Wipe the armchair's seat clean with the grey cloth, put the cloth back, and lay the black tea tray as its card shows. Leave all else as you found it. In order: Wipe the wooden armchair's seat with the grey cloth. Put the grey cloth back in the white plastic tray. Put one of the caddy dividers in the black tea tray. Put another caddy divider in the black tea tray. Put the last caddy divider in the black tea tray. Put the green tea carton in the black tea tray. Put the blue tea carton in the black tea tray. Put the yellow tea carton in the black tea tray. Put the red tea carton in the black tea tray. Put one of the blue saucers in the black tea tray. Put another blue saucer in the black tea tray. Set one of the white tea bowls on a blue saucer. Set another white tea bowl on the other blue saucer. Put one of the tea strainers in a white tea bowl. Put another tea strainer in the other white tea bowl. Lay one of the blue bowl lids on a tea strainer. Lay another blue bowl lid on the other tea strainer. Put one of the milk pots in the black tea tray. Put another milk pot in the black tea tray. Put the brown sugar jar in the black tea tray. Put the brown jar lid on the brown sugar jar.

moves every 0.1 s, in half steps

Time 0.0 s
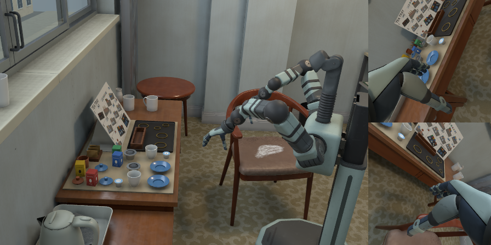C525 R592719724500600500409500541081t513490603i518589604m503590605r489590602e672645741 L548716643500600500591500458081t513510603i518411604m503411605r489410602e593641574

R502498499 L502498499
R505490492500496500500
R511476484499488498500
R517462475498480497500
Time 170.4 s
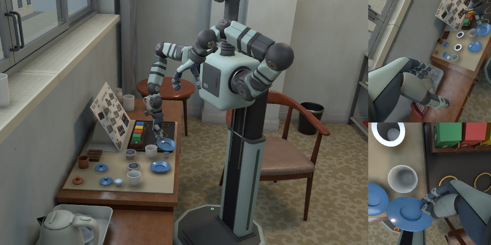C525 R479742706544558432468581549000t513533604i520543605m504544604r492535548e479632758 L510623587516598494591482463070t513502605i517419605m503419605r489419602e581581547

R496524609495510496500
R486532606495510496500
R479538598496508498500
R477536580
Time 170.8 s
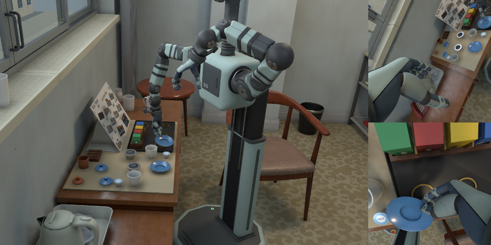C525 R476750730541554427474584548000t513533604i520543605m504544604r492536547e482634760 L510623587516598494591482463070t513502605i517419605m503419605r489419602e581581547

R481528557500502500500 L502500499
R489518531
hold
hold
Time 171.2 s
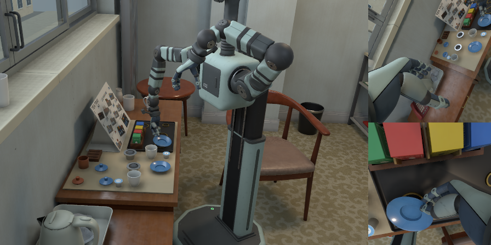C525 R473754736541554427474584548000t513533604i520543605m504544604r492536547e477636756 L509623587516598493591482463070t513502605i517419605m503419605r489419602e581581547

hold
hold
hold
R496500500497498502500
R492504503493496504500
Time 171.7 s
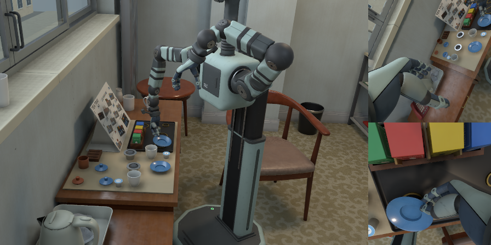C525 R473754736541554426473584547000t513533604i520543605m504544604r492536547e477636756 L509623587516598494591482463070t513502605i517419605m503419605r489419602e581581547

R495512503
R498518501
R500514500498500501500
hold
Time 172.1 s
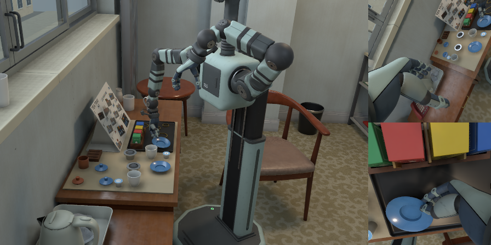C525 R472757736541553426472585544000t513533604i520543605m504544604r492536547e475640753 L509623587516598494591482463070t513502605i517419605m503419605r489419602e581581547

hold
hold
hold
hold
R506498498
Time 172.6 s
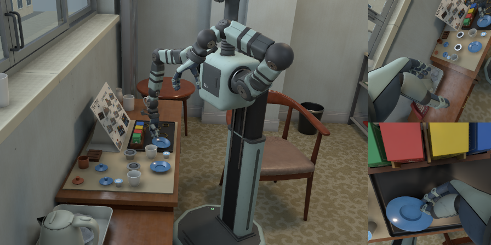C525 R472757736541553425471585544000t513533604i520543605m504544604r492536547e475640753 L510623587516598494591482463070t513502605i517419605m503419605r489419602e581581547

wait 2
R503498498
hold
Rt501517493i497491496m500494498
Rt500506498i499497499m500498499
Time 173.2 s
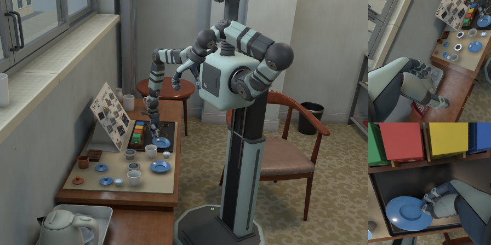C525 R472757736541553425471585544000t513533604i520544605m504545604r492536547e475640753 L509623587516598494591482463070t513502605i517419605m503419605r489419602e581581547

Rt500499500i500501500m500501500
hold
Ri500501500m500501500
Rt500499500i500501500m500501500
Rt500497500i500503500m500503500
